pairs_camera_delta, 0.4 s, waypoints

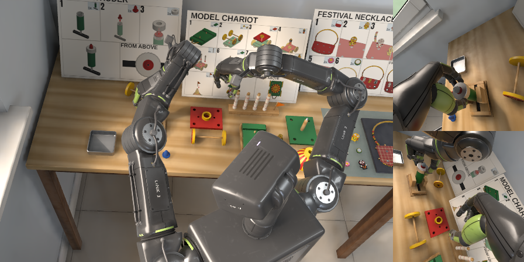R 86 -127 1250, -9 59 81, -70 -62 37, 20, tips 15 22 124, 15 71 125, 6 43 74, -10 40 66, -21 39 60. L -145 -86 1289, -8 58 81, 93 -24 26, 31, tips 15 -24 124, 25 -71 125, 6 -70 125, -10 -43 56, -22 -42 51. Base. Camera 1132, 9 -58 -81

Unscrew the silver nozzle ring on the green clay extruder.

R: position x=+1 y=+0 z=+0 rotation rx=-0.3 ry=+0.3 rz=+0.2 grip=+1 thumb thumb_x=+0 thumb_y=+0 thumb_z=+0 index index_x=+1 index_y=+0 index_z=+0 middle middle_x=-1 middle_y=+0 middle_z=+0 ring ring_x=+0 ring_y=+0 ring_z=+0 little little_x=+1 little_y=+0 little_z=-1 | L: position x=+0 y=+1 z=+1 rotation rx=-0.4 ry=+1.7 rz=+2.5 grip=-1 thumb thumb_x=+0 thumb_y=+1 thumb_z=+0 index index_x=+0 index_y=-1 index_z=+0 middle middle_x=+0 middle_y=-1 middle_z=+0 ring ring_x=+0 ring_y=+0 ring_z=+0 little little_x=+1 little_y=+1 little_z=+0 | base forward=+0 left=+0 turn_left=+0.0
